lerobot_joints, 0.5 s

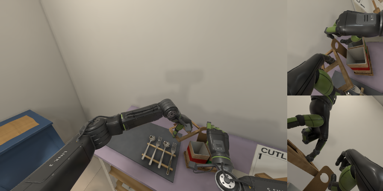R joints 66 71 -110 132 -48 -90 102, 470 -322 214, 83 -35 -43, 48 6 88, 15, tips 17 26 107, 17 67 108, 6 43 74, -10 40 66, -21 40 59. L joints 77 -3 -77 73 67 -61 11, 484 -199 177, 0 -3 -100, -44 90 -2, 88, tips 15 4 124, 23 -100 126, 7 -99 126, -10 -43 56, -22 -42 51. Torso joints 458. Camera 113 0 631, 86 3 -51, 3 -100 0
{"right_j1.pos": 66.4, "right_j2.pos": 71.0, "right_j3.pos": -109.7, "right_j4.pos": 131.8, "right_j5.pos": -48.3, "right_j6.pos": -89.6, "right_j7.pos": 101.9, "right_grip.pos": 15, "right_thumb_x.pos": 17.3, "right_thumb_y.pos": 25.8, "right_thumb_z.pos": 106.5, "right_index_x.pos": 17.3, "right_index_y.pos": 67.4, "right_index_z.pos": 107.9, "right_middle_x.pos": 6.3, "right_middle_y.pos": 43.4, "right_middle_z.pos": 74.2, "right_ring_x.pos": -9.7, "right_ring_y.pos": 40.1, "right_ring_z.pos": 66.0, "right_little_x.pos": -21.2, "right_little_y.pos": 39.5, "right_little_z.pos": 59.3, "left_j1.pos": 77.0, "left_j2.pos": -3.3, "left_j3.pos": -76.8, "left_j4.pos": 73.0, "left_j5.pos": 67.3, "left_j6.pos": -61.0, "left_j7.pos": 10.6, "left_grip.pos": 92, "left_thumb_x.pos": 14.6, "left_thumb_y.pos": 3.7, "left_thumb_z.pos": 124.1, "left_index_x.pos": 23.2, "left_index_y.pos": -99.6, "left_index_z.pos": 125.6, "left_middle_x.pos": 6.5, "left_middle_y.pos": -98.9, "left_middle_z.pos": 125.9, "left_ring_x.pos": -10.2, "left_ring_y.pos": -42.9, "left_ring_z.pos": 55.8, "left_little_x.pos": -21.8, "left_little_y.pos": -41.7, "left_little_z.pos": 50.5, "t1.pos": 458.1}

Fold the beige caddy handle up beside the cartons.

{"right_j1.pos": 77.7, "right_j2.pos": 80.9, "right_j3.pos": -103.5, "right_j4.pos": 137.9, "right_j5.pos": -17.4, "right_j6.pos": -67.7, "right_j7.pos": 84.3, "right_grip.pos": 70, "right_thumb_x.pos": 16.9, "right_thumb_y.pos": -10.2, "right_thumb_z.pos": 123.6, "right_index_x.pos": 14.9, "right_index_y.pos": 103.0, "right_index_z.pos": 124.6, "right_middle_x.pos": 6.3, "right_middle_y.pos": 43.5, "right_middle_z.pos": 74.3, "right_ring_x.pos": -9.7, "right_ring_y.pos": 40.7, "right_ring_z.pos": 66.0, "right_little_x.pos": -21.4, "right_little_y.pos": 39.6, "right_little_z.pos": 59.0, "left_j1.pos": 77.0, "left_j2.pos": -3.3, "left_j3.pos": -76.8, "left_j4.pos": 73.0, "left_j5.pos": 67.4, "left_j6.pos": -61.0, "left_j7.pos": 10.5, "left_grip.pos": 76, "left_thumb_x.pos": 15.8, "left_thumb_y.pos": -10.3, "left_thumb_z.pos": 126.1, "left_index_x.pos": 22.7, "left_index_y.pos": -91.5, "left_index_z.pos": 127.2, "left_middle_x.pos": 6.6, "left_middle_y.pos": -94.0, "left_middle_z.pos": 126.5, "left_ring_x.pos": -10.5, "left_ring_y.pos": -42.4, "left_ring_z.pos": 55.6, "left_little_x.pos": -21.1, "left_little_y.pos": -40.9, "left_little_z.pos": 51.0, "t1.pos": 458.1}
